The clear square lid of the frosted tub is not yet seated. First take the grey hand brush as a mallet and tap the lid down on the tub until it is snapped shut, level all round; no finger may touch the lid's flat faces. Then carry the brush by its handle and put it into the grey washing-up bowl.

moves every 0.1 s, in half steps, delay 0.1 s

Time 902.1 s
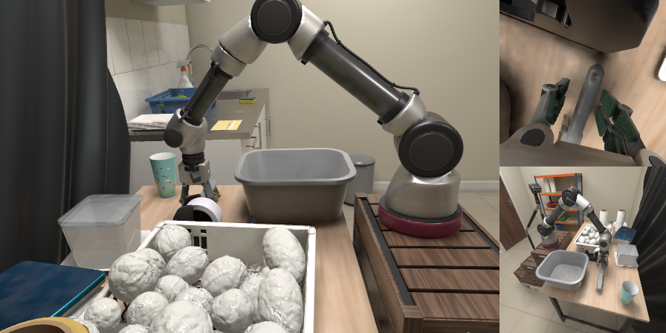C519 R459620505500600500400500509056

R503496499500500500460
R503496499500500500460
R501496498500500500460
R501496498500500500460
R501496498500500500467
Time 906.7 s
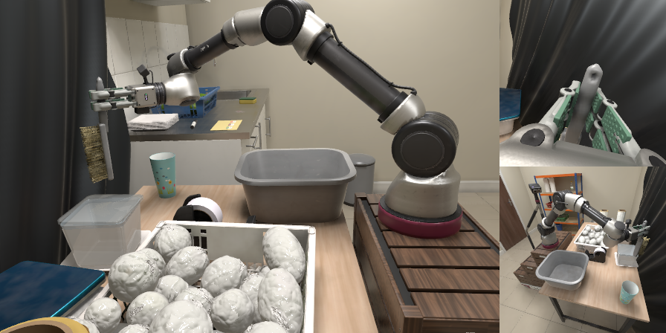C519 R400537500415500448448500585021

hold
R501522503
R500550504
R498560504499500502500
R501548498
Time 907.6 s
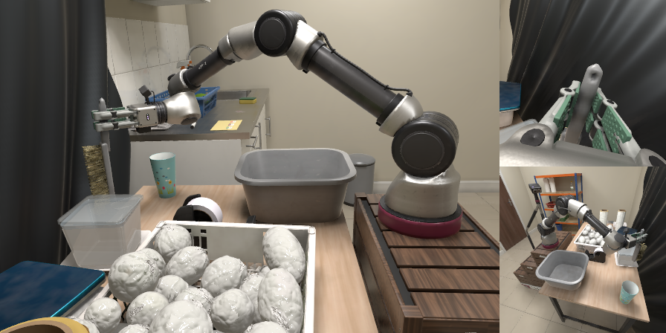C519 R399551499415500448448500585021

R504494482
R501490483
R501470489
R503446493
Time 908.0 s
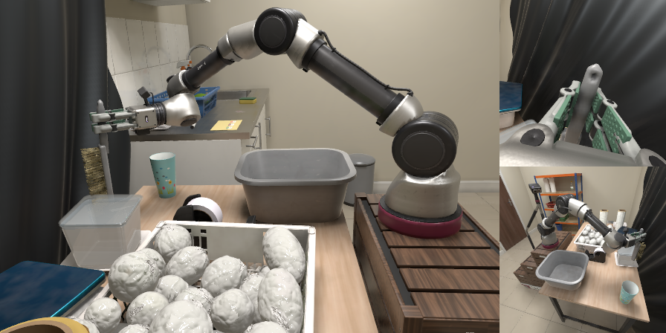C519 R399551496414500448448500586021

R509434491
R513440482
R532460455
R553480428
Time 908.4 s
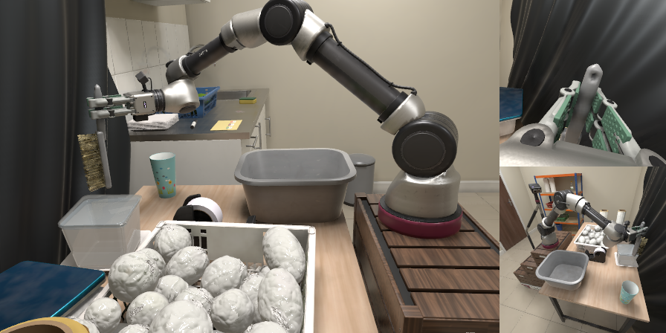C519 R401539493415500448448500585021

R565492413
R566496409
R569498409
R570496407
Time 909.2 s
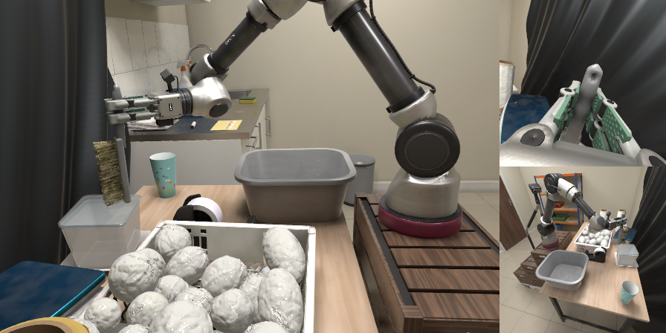C519 R427538459414500449449500586021

R541524444
R519546474
R506554492
R503550499
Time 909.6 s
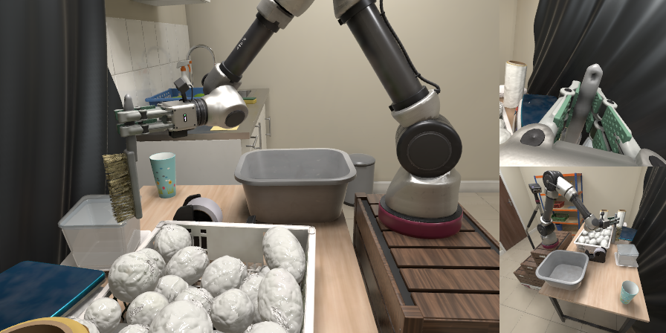C519 R436544447414500448448500586021

R498534504
R491518509
R488504512
R488498512
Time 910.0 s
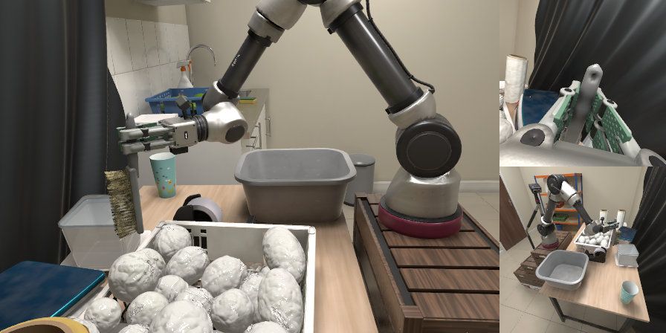C519 R434552448415500448448500585021

R490496511
R491492509
R496468505
R499442502
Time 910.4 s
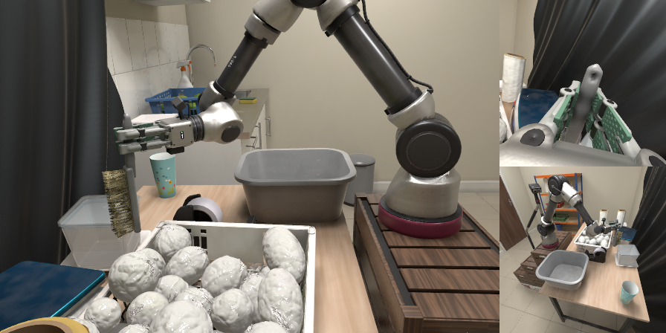C519 R432552450415500448448500585021

R499430502
R488436508
R458456529
R426480550
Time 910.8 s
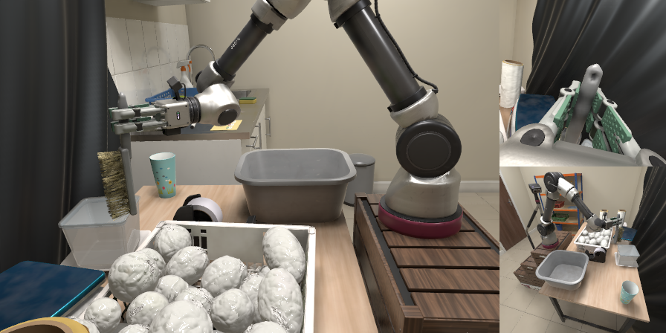C519 R429539452415501448448500585021

R410494560
R410498560499502502500
R425512553
R444530540
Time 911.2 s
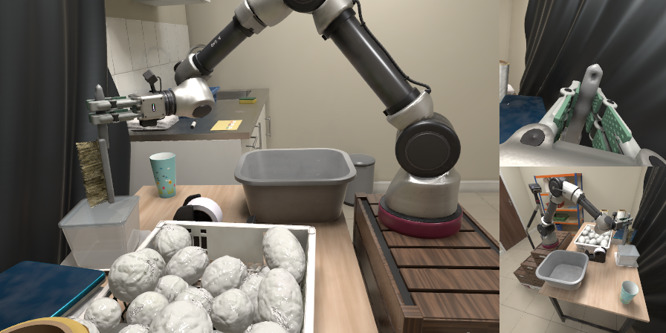C519 R412538463415500447447500585021

R470544521
R491550505
R501532498
R502514496
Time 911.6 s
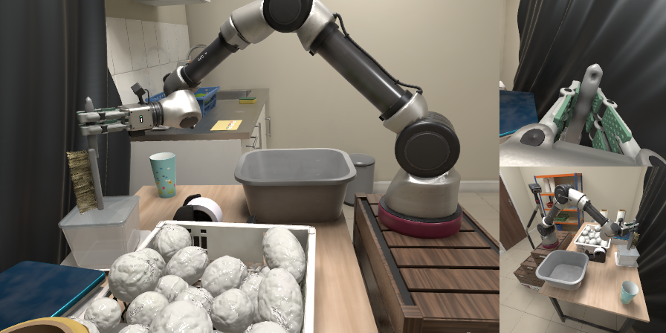C519 R404546469414499448448500586021

R502482496
R504452495
hold
R504494495
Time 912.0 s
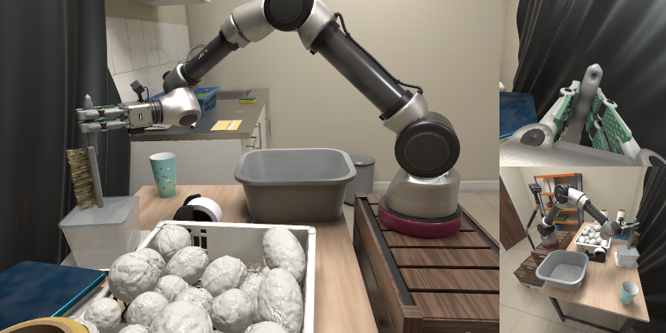C519 R404542469414500448448500586021

R501534498
R501550498
R501536498
R503512497
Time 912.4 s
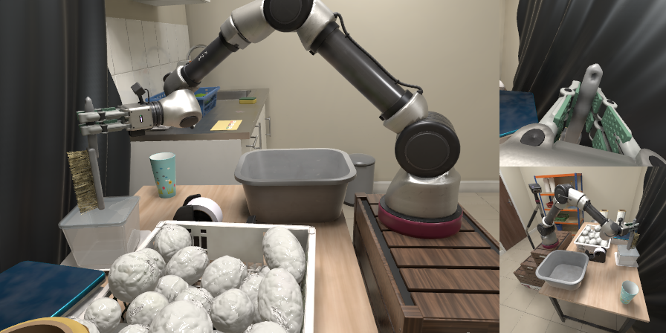C519 R404546469414499448448500586021

R503478497
R503444497
R503440497
R502472496
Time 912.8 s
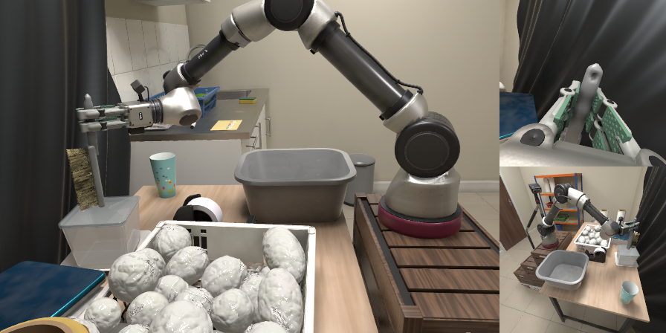C519 R404540469415500448448500585021

R501492498
hold
hold
hold
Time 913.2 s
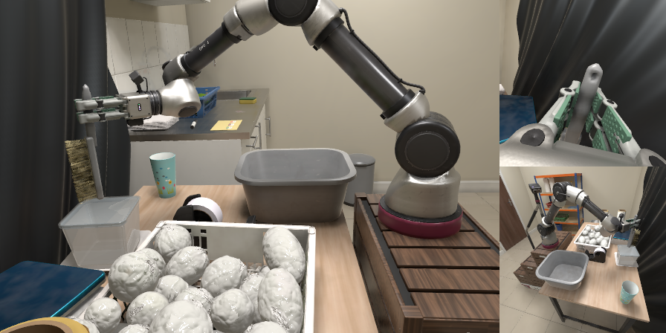C519 R404539469414500448448500586021

R497464492507500490500
R498436490512498479500
R522440501517500473500
R550468516517502473500
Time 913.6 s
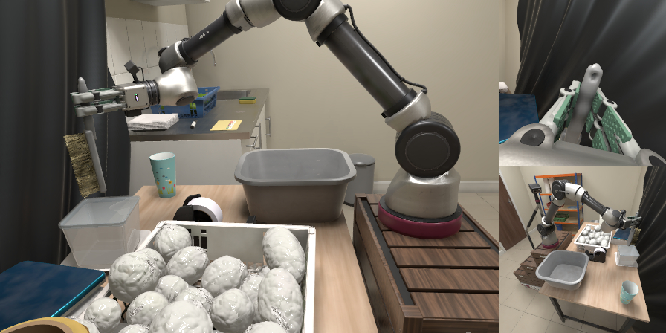C519 R404531468416512447447501585021

R565486526519502474500
R571500528520500472500
R573508527517500473500
R573512527517500473500
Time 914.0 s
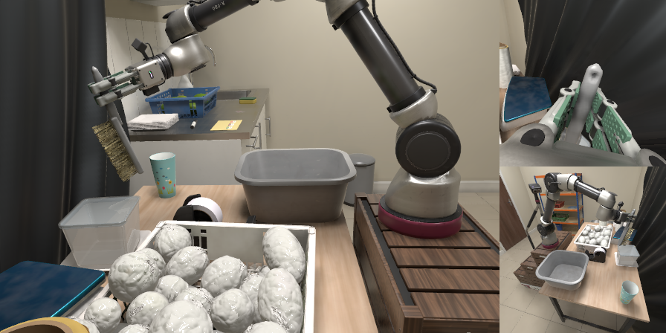C519 R418529474420536451448500585021

R574516530518498471500
R576520531518498471500
R580524533518500471500
R582526532518500471500
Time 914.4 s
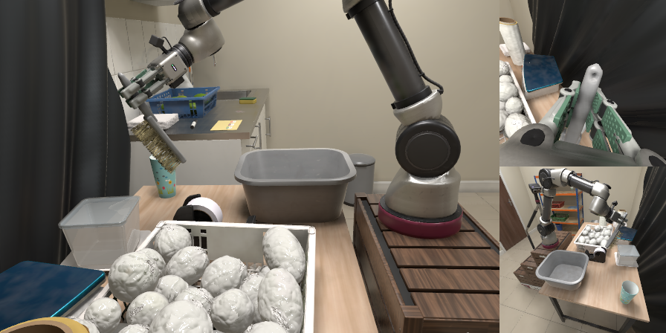C519 R434534481430557456447500585021

R584530532518498471500
R585532535518498471500
R587536536518500471500
R591538536518500471500
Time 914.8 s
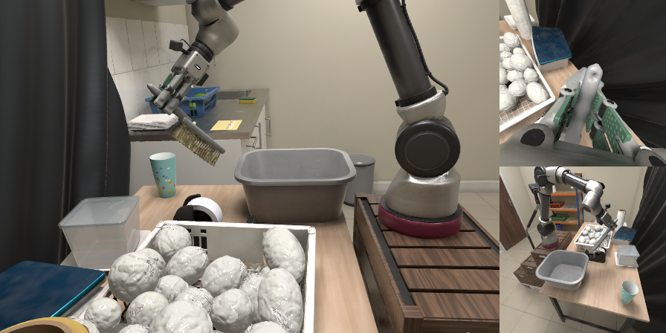C519 R451540489444575465447500585021

R595542538519498469500
R598542541519498469500
R601546545519500469500
R603546544519500469500
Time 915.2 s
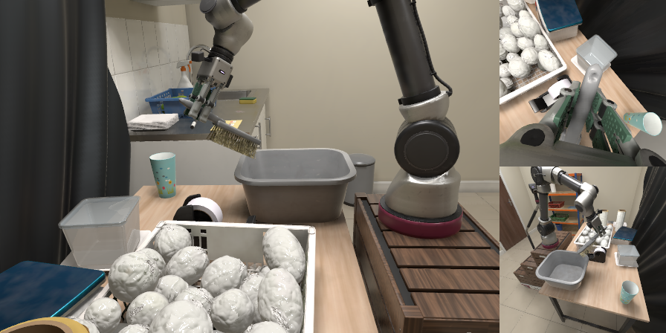C519 R471549498460588475446500584021

R603548544518500471500
R604546546518500471500
R604548546518498471500
R604548546518498471500
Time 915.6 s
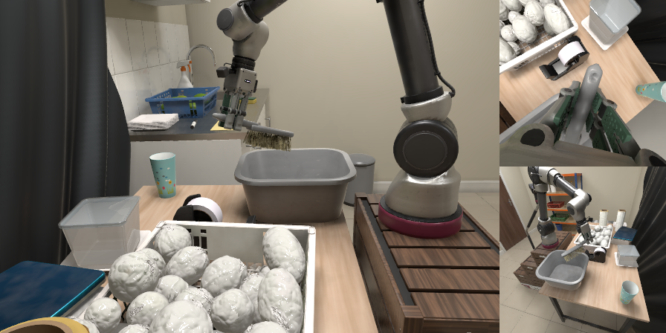C519 R492559509479597487446500584021

R601554545518500471500
R592564540517500473500
R572582529512500479500
R551600519508500488500
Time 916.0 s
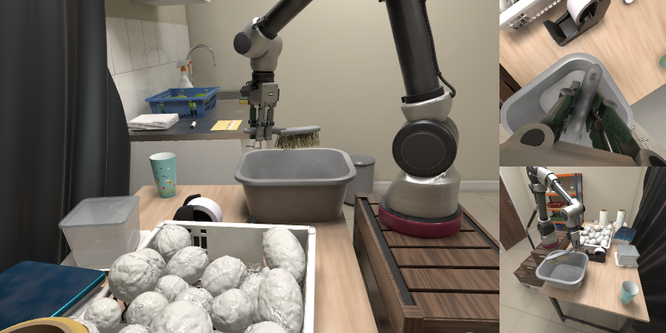C519 R510570518494600497446500584021

R529612509
R513614500
R506616496
R504614495
